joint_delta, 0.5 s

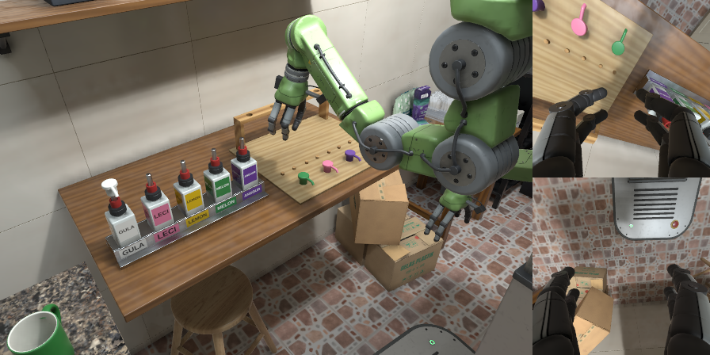R joints -3 -51 48 71 157 82 70, 251 -188 713, 0 0 -100, 0 100 0, 126, tips 18 -74 147, 18 74 147, -18 74 147, -18 -74 147. L joints 5 -12 75 64 106 157 44, 521 259 1088, 18 11 -98, -50 87 1, 40, tips 18 28 146, 18 -28 146, -18 -28 146, -18 28 146. Torso joints 798. Base. Camera -244 773 1584, 70 -41 -58, -53 -85 -3

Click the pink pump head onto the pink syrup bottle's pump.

L359490374606523462619499t500500500i500500500m500501500r500500500 B500500500
